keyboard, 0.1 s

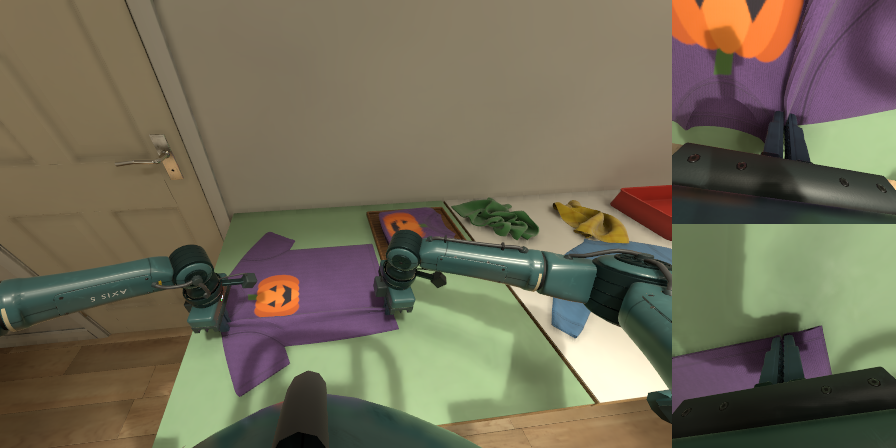R 130 548 330, -1 100 1, 10 1 -99, 3. L -260 548 288, -1 100 1, 10 1 -100, 4. Base. Head -6 40. Camera 1343, 0 64 76, 100 0 0

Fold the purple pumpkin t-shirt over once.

R> r2 x3 L> r2 s1 z2
